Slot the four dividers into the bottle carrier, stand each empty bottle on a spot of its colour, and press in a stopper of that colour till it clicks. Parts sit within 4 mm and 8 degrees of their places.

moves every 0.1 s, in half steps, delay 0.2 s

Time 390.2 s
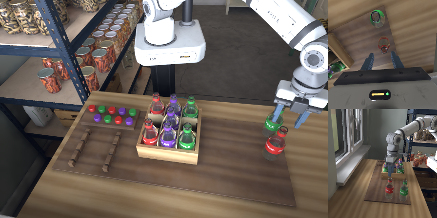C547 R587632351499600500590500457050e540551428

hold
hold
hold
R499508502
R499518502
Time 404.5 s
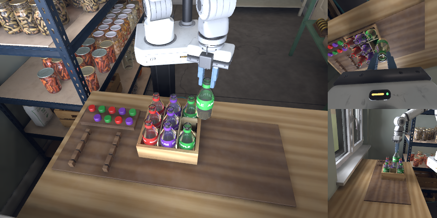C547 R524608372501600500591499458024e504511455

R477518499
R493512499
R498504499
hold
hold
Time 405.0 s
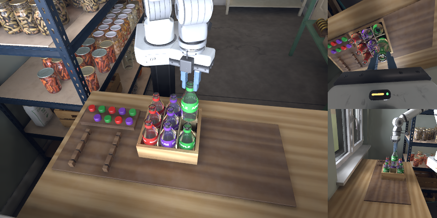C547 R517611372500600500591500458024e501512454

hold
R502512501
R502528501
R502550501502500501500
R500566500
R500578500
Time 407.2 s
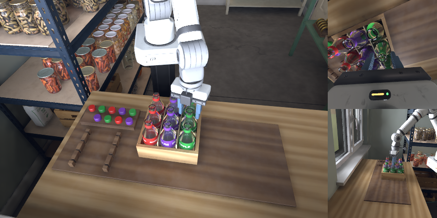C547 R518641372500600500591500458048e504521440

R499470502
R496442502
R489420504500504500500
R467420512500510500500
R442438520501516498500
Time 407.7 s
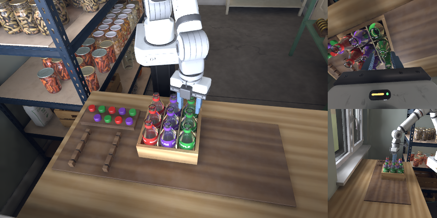C547 R516630372500600500590500457048e503516446

R416468527501520498500
R401494533502522501500
R394516535502524501500
R397528534500524500500
R398538533499524502500
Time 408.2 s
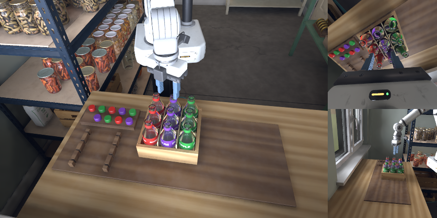C547 R495623380501600501581500441048e493511455

R401544533500524503500
R404552532502524501500
R408560530500524500500
R419570527500524500500
R431580524500522503500
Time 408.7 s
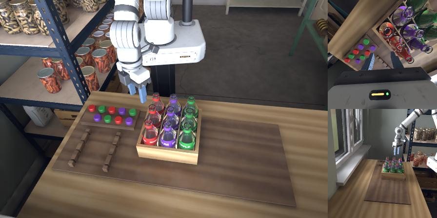C547 R470635388501600500566500425048e483512453

R456592516500514503500
R478596508500506500500
R493578502500502500500
R499554502
R502528501
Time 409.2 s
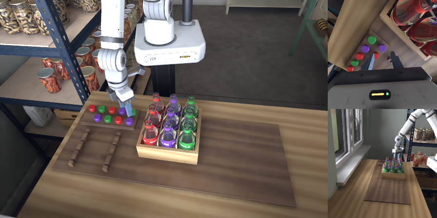C547 R459658392501600501557500418048e474522440

R502514501
hold
hold
hold
hold
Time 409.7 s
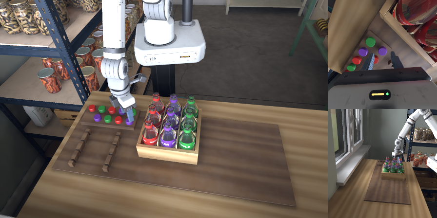C547 R459662392500600501557500418048e473524438

R500516500
R500534500499502502500
R500542500
R500538500
R499524502
hold
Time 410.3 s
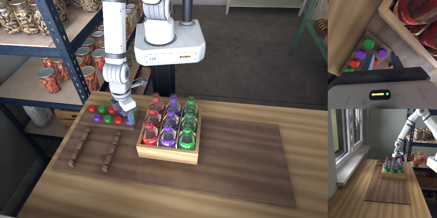C547 R459669392500600500557500418048e472529433

R500500500
hold
R500500500500500500460
R500500500500500500460
R500500500500500500460
R500500500500500500460
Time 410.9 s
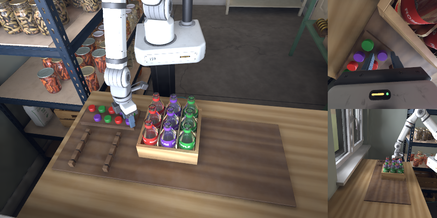C547 R459671392500600500557500418047e472529432

R500500500500500500462
hold
R500496500
R500486500
R500472500
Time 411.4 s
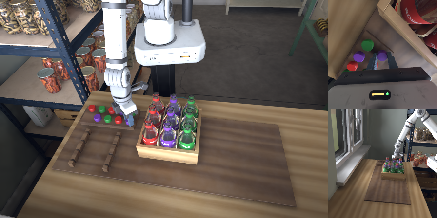C547 R459671392500600500557500418028e472529432

R500448500
R500424500
R504406498
R511398493
R522400482
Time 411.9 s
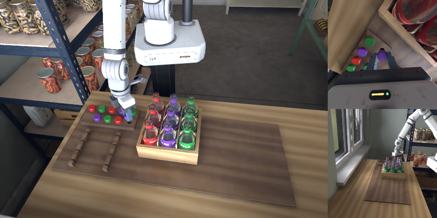C547 R459658392499600500557500418028e475520442

R534406471
R549418460
R559430450
R570446443
R574458439
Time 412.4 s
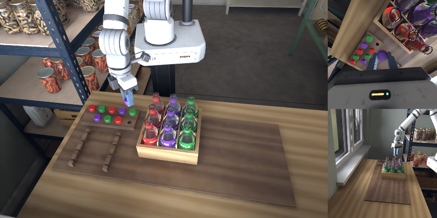C547 R470632383499600500556500417028e483513452

R579470435500498497500
R580478434
R580488437
R574494442500500500500
R558506454
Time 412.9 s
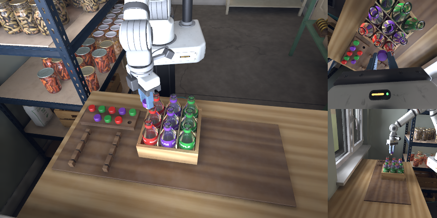C547 R488625368500600500557500418028e491516445

R538514469
R518514484
R507508495
R500504500
hold
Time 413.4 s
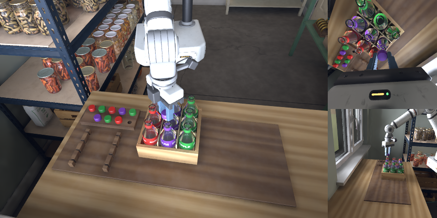C547 R499627359500600500557500418028e495521439

hold
R500500500
hold
R500508500
R500518500
R499528502
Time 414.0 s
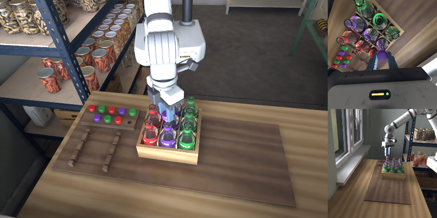C547 R499628359500600500557500418028e495521438

R500534500
R500532500
R502528501
R500522503
R499524502
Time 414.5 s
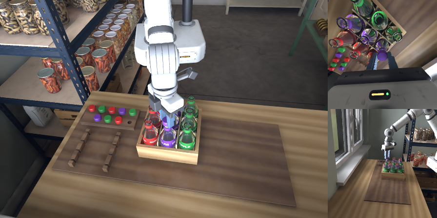C547 R499635359500600500557500418028e496524435

R500526500500500500500
R499524502
R499516502
R499508502
R499506502
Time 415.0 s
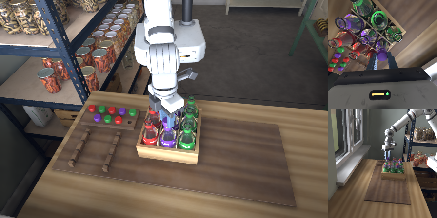C547 R499635359500600499557499418028e496524435

hold
hold
R500500500500500500500
hold
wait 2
R500500500500500500520
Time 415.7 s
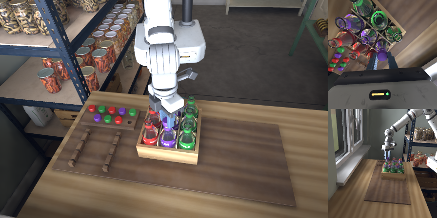C547 R499635359500600499557499418028e496524436

hold
hold
hold
hold
hold
R500496500
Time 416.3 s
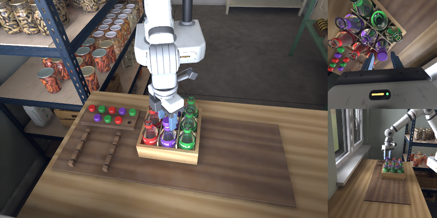C547 R499635359500600499557499418048e496524436

R500488500
R499472502
R496446505
R490434512
R477442528
R461466548
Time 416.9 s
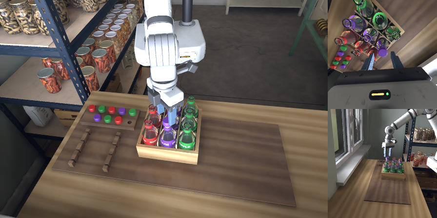C547 R498625360500600499557499418048e495520441

R444492565
R436514575
R434528578502500501500
R437538577
R438544576
